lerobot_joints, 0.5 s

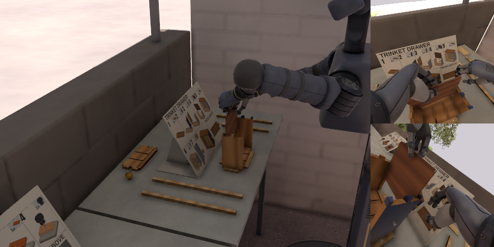R joints 30 55 -49 119 35 -29 26, 525 -131 155, 37 31 -88, 69 54 48, 26, tips 15 26 124, 24 67 126, 7 67 126, -9 40 66, -21 39 59. L joints -67 147 57 124 45 -43 127, 493 9 244, -1 -50 -87, -100 -1 2, 5, tips 13 -34 125, 22 -54 125, 4 -54 124, -10 -43 56, -22 -37 57. Torso joints 779. Base. Camera 83 1505 946, 34 -83 -45, -93 -37 -3
{"right_j1.pos": 29.6, "right_j2.pos": 55.5, "right_j3.pos": -49.2, "right_j4.pos": 118.8, "right_j5.pos": 34.6, "right_j6.pos": -29.4, "right_j7.pos": 26.0, "right_grip.pos": 27, "right_thumb_x.pos": 14.8, "right_thumb_y.pos": 26.2, "right_thumb_z.pos": 124.5, "right_index_x.pos": 23.8, "right_index_y.pos": 67.2, "right_index_z.pos": 125.6, "right_middle_x.pos": 6.5, "right_middle_y.pos": 67.2, "right_middle_z.pos": 125.5, "right_ring_x.pos": -9.5, "right_ring_y.pos": 40.4, "right_ring_z.pos": 65.7, "right_little_x.pos": -21.2, "right_little_y.pos": 38.9, "right_little_z.pos": 59.3, "left_j1.pos": -66.5, "left_j2.pos": 146.6, "left_j3.pos": 57.2, "left_j4.pos": 123.6, "left_j5.pos": 44.8, "left_j6.pos": -43.5, "left_j7.pos": 127.0, "left_grip.pos": 5, "left_thumb_x.pos": 13.0, "left_thumb_y.pos": -33.8, "left_thumb_z.pos": 124.5, "left_index_x.pos": 22.2, "left_index_y.pos": -53.9, "left_index_z.pos": 124.6, "left_middle_x.pos": 3.8, "left_middle_y.pos": -54.0, "left_middle_z.pos": 124.5, "left_ring_x.pos": -10.0, "left_ring_y.pos": -43.5, "left_ring_z.pos": 56.0, "left_little_x.pos": -21.8, "left_little_y.pos": -37.0, "left_little_z.pos": 56.7, "t1.pos": 779.0, "forward.pos": 0.0, "left.pos": 0.0, "turn_left.pos": 0.0}

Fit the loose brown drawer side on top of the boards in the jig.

{"right_j1.pos": 29.6, "right_j2.pos": 55.5, "right_j3.pos": -49.2, "right_j4.pos": 118.8, "right_j5.pos": 34.6, "right_j6.pos": -29.4, "right_j7.pos": 26.0, "right_grip.pos": 27, "right_thumb_x.pos": 14.9, "right_thumb_y.pos": 25.9, "right_thumb_z.pos": 124.5, "right_index_x.pos": 23.8, "right_index_y.pos": 67.2, "right_index_z.pos": 125.6, "right_middle_x.pos": 6.5, "right_middle_y.pos": 67.2, "right_middle_z.pos": 125.5, "right_ring_x.pos": -9.5, "right_ring_y.pos": 40.4, "right_ring_z.pos": 65.8, "right_little_x.pos": -21.0, "right_little_y.pos": 38.9, "right_little_z.pos": 59.0, "left_j1.pos": -66.5, "left_j2.pos": 146.6, "left_j3.pos": 57.2, "left_j4.pos": 123.6, "left_j5.pos": 44.9, "left_j6.pos": -43.5, "left_j7.pos": 126.9, "left_grip.pos": 19, "left_thumb_x.pos": 14.6, "left_thumb_y.pos": -29.7, "left_thumb_z.pos": 124.5, "left_index_x.pos": 23.3, "left_index_y.pos": -63.7, "left_index_z.pos": 125.8, "left_middle_x.pos": 5.2, "left_middle_y.pos": -62.5, "left_middle_z.pos": 125.4, "left_ring_x.pos": -9.9, "left_ring_y.pos": -41.5, "left_ring_z.pos": 61.4, "left_little_x.pos": -21.3, "left_little_y.pos": -38.0, "left_little_z.pos": 57.7, "t1.pos": 779.0, "forward.pos": 0.0, "left.pos": 0.0, "turn_left.pos": 0.0}
